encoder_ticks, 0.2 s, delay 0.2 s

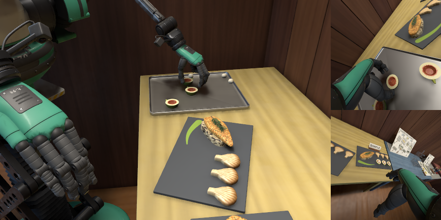R joints 84 63 -65 128 62 -87 61, 465 -183 226, 0 0 -100, 100 0 0, 96, tips 15 -12 123, 21 106 124, 4 106 125, -13 107 122, -28 104 102. L joints 49 118 -76 122 72 -19 29, 346 491 56, 0 0 -100, -99 -10 0, 57, tips 15 -11 124, 24 -83 125, 6 -83 125, -10 -40 66, -21 -39 59. Torso joints 257. Base. Camera 773 -359 504, -47 72 -51, 85 52 -4
3008,2768,1309,3504,2752,1058,2739,96,15,-12,123,21,106,124,4,106,125,-13,107,122,-28,104,102,2601,3388,1181,3432,2866,1834,2384,57,15,-11,124,24,-83,125,6,-83,125,-10,-40,66,-21,-39,59,257,0,0,2048

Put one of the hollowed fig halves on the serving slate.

3008,2769,1310,3505,2752,1058,2739,96,15,-12,123,21,106,124,4,106,125,-13,107,122,-28,104,102,2623,3341,1121,3411,2737,1847,2481,38,15,-21,124,24,-72,125,6,-73,125,-10,-40,66,-21,-39,59,257,0,0,2048
